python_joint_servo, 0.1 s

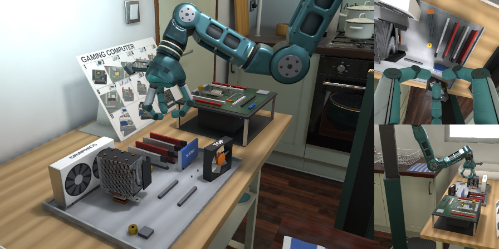R joints 10 13 105 31 -93 130, 481 -16 163, 1 -3 -100, -67 -74 2, 26, tips 0 -21 137, 18 11 137, -18 11 136. Torso joints 794. Base. Camera 431 759 488, 0 -91 -41, -100 0 0
arm.servo_j([0.172, 0.221, 1.837, 0.549, -1.620, 2.277])
arm.gripper.move(0.026)
arm.move_thumb(0.000, -0.021, 0.137)
arm.move_index(0.018, 0.011, 0.137)
arm.move_middle(-0.018, 0.011, 0.136)
torso.move(0.794)
base.move(0.000, 0.000, 0.000)

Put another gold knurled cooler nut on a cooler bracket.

arm.servo_j([0.003, 0.255, 1.787, 0.480, -1.538, 2.399])
arm.move_thumb(0.000, -0.021, 0.136)
arm.move_index(0.018, 0.010, 0.137)
arm.move_middle(-0.018, 0.010, 0.137)
